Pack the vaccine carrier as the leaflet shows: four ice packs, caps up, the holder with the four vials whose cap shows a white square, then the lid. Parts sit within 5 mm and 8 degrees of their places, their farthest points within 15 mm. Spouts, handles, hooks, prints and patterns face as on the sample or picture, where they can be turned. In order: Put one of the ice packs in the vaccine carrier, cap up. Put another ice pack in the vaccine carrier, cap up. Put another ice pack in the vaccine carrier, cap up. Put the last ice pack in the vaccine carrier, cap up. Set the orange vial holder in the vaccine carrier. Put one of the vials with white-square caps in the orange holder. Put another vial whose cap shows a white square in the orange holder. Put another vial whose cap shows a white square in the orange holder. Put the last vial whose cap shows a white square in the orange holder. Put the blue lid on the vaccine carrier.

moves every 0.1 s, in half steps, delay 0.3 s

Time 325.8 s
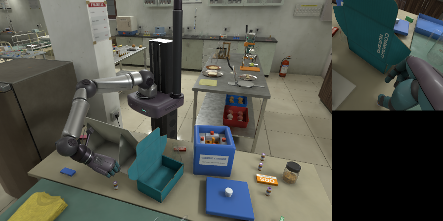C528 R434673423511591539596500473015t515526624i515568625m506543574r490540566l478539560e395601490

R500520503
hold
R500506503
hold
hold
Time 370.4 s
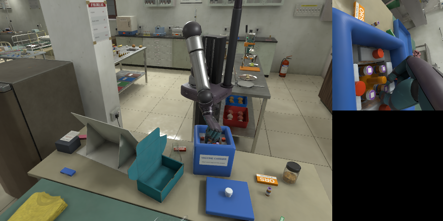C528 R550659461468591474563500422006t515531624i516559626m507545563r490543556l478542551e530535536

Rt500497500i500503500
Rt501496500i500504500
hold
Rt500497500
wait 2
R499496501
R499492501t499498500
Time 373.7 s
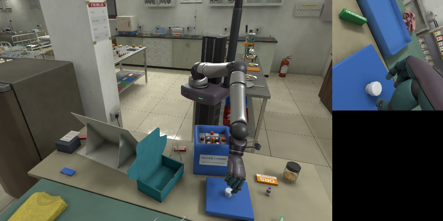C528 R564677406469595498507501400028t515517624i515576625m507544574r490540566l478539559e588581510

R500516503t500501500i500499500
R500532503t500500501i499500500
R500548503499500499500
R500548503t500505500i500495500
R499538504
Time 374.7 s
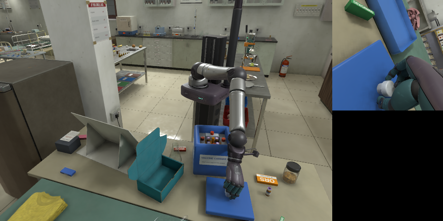C528 R564687406470595498508500400020t515523625i515571625m507544574r490540566l478539559e587588508

Rt500504500
Rt499499500i500495500
R499488501t500505499i501495499r500500499
R499470504t500510497i501491497m500500497r500500497l501500498
R499440504t501514497i501491497
R500404503t501515496i501489496m500500497r500500497l501501497
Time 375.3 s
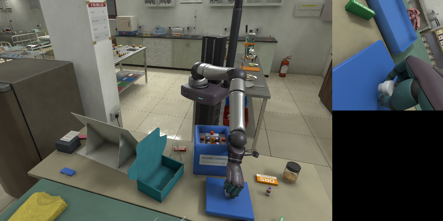C528 R564687406470595498507500400014t515526625i515565626m507544574r490540566l478539559e587588508

R500376506t501515496i502487496m500500497r500500497
R499360507t501516495i503484495m500500497l501500498
R497352511t501518494i503483494m500500497r500500497l500500498
R497352517i503482494m500500497l500500498e503418540
R496352521t501517495m500500497r500501497l500500498
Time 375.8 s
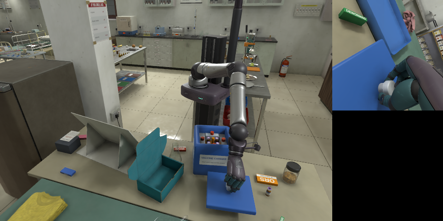C528 R564672406470595497508500400010t516529624i515564625m507544569r490540562l479540556e587575512

R496356527500498500500m500500497r500501497l500501498
R496356535
R493360547m500501498r500501498l500501498
R492366559500498500500
R490376575
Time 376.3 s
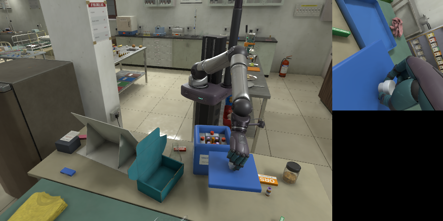C528 R563640410470595497508500400010t516530624i516564625m507544564r490541557l479541552e587557521

R485398595501496501500r499501499l500501500
R483424613500496500500
R479460629501494501500e487422606
R480494636500494500500
R480526636
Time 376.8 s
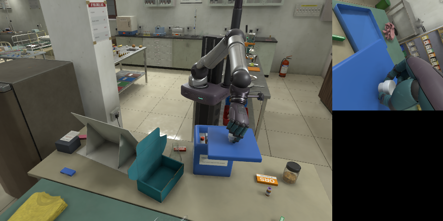C528 R562618423470595496510499400010t516530624i516564625m507545563r490542556l478542551e584538538

R480552630500496500500
R482570623501496501500
R483580613501496501500
R487578595500496500500
R490568572
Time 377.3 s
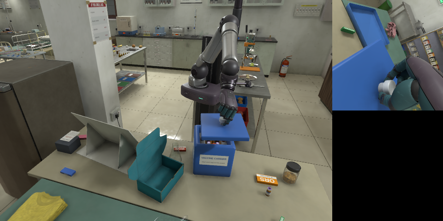C528 R558620450470595495513499401010t516530624i516564625m507545563r490542556l478542551e580527556

R493550547
hold
hold
R500500506
Rt502517495r500501500
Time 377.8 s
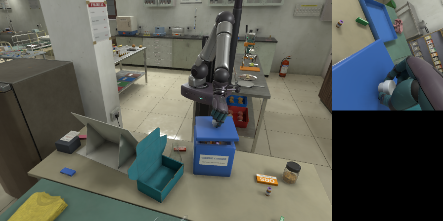C528 R556635465470595494516499401010t516530624i516564625m507545563r490542556l478542551e577525559

hold
R500498503
R500502503497500506500
R501506504496500510500
R503512503496500510500
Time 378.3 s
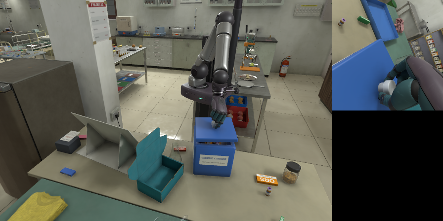C528 R556635466470595494516499401010t516530624i516564625m507545563r490543556l478542551e577525559

R501518501
R500520503
R497518503499500501500
R500512503
hold
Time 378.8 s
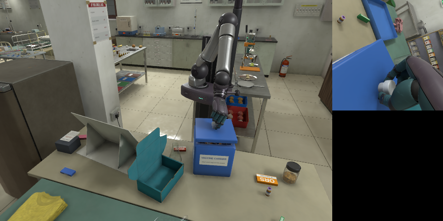C528 R556638466465594493516498401010t516530624i516564625m507545563r490543556l478542551e582527557

hold
hold
hold
R500508503
R500516503
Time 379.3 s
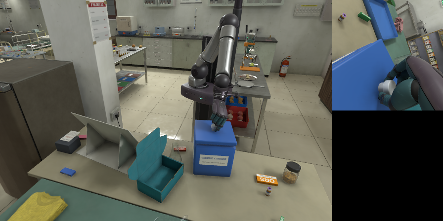C528 R556640466465593492516498401010t516530624i516564625m507545563r490543556l478542551e582528556

R500524503
R500528503501498499500
R500530503t504516495i502482494
R497536503t502517495
R497538503
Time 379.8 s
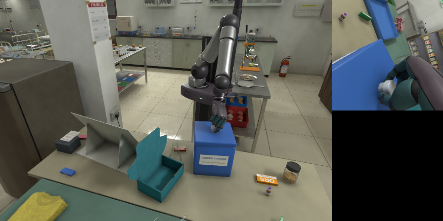C528 R556642466465593492516497401010t514530623i516564625m507545563r490543556l478542551e582528554

hold
hold
hold
R499500496500500500500
hold
hold
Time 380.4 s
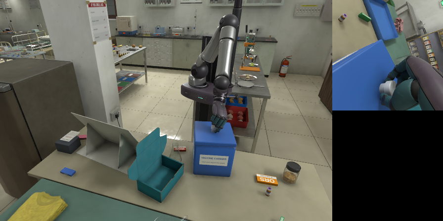C528 R556642466466593491516496401009t512530623i515563624m507545563r490543556l478542551e582529553

R499502499
hold
R499500501
hold
R497498503
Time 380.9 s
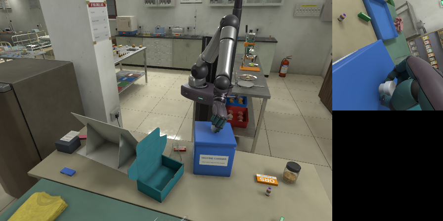C528 R556642466465593491515496401010t513529623i516563624m507545563r490543556l478542551e583529554

hold
hold
R499498501
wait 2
Re507502499
hold
Re510504499
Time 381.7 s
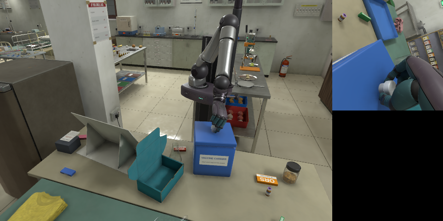C528 R556642466465593491516496401010t514529623i516563625m507545563r490543556l478542551e582528554

hold
Re510504499
Rt501518495
R500500503t501513496i502487496e511506500
R499502501t500505499i500496499e510506499
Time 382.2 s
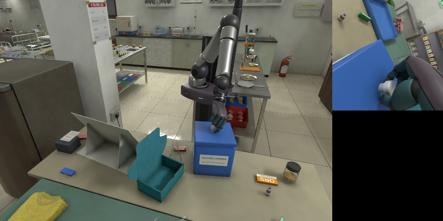C528 R556642466465593491516496401010t514529624i516563625m507545563r490543556l478542551e583529554

R499504501t500499500i500501500e508506497
Rt500497500i500503500e506504497
R499500501t500495500i500505500
R499482501t501489501i500510500m500499505r500498503l501498503
R499460504t502488501m500499506r500499503l500499503
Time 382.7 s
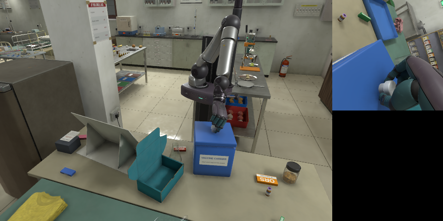C528 R556642466465593491516496401012t514528623i516565625m507545563r490543556l478542551e585529555

R499430510t501492501m499500506r500498506l501498505
R497408520t500498500m499500506l500499503e401446568
R496394538t500501500m500499505r500500502l500500503e386444592
R494390557t500502500i499500500r500500502l500500502e383452609
R494404565r500500502
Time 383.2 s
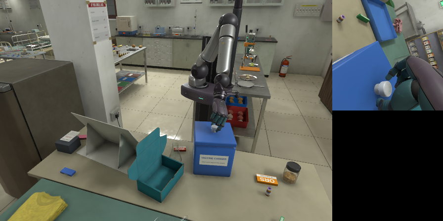C528 R556636466465593491516496401029t515516624i516575625m506544569r490541561l478540555e576524561

R496426561m500500501l501500501
R497456542r500500502l501500501
R497478523
hold
Rr500499501l500499501
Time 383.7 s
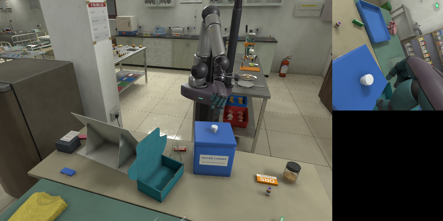C528 R555616477466593490516496401026t515518624i515575625m507543574r490541564l479540558e556517581

hold
hold
hold
hold
hold
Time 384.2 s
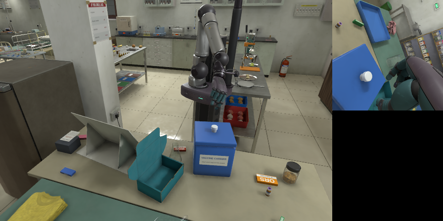C528 R555615478465593491516496401026t515518624i515575625m506543574r490540566l478539560e555516582

hold
hold
hold
hold
hold
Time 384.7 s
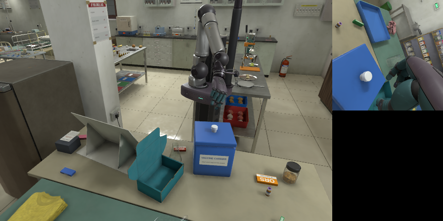C528 R555615478465593491516496401026t515518624i515575625m506543574r490540566l478539560e555516582

done
